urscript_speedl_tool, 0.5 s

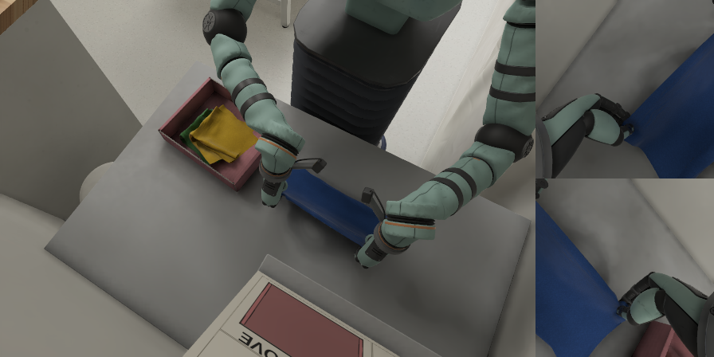R 8 749 258, 21 91 34, -47 40 -78, 0, tips 10 38 102, 14 47 104, 3 47 104. L 197 751 132, 22 92 34, 51 -40 76, 0, tips 15 -40 101, 20 -49 105, 4 -46 104. Base. Camera 1598, -3 93 36, 100 3 0

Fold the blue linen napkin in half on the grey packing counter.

speedl(in_tool([-0.003, 0.048, 0.024, -0.04, -0.01, 0.00]), a=5) # right
rq_move(255) # right
set_thumb([0.000, 0.000, 0.000]) # right
set_index([0.000, 0.000, 0.000]) # right
set_middle([0.000, 0.000, 0.000]) # right
speedl(in_tool([0.000, -0.049, 0.025, 0.06, 0.00, 0.00]), a=5) # left
rq_move(253) # left
set_thumb([0.000, 0.000, 0.000]) # left
set_index([0.000, 0.000, 0.000]) # left
set_middle([0.000, 0.000, 0.000]) # left
set_base([0.000, 0.000, 0.000])
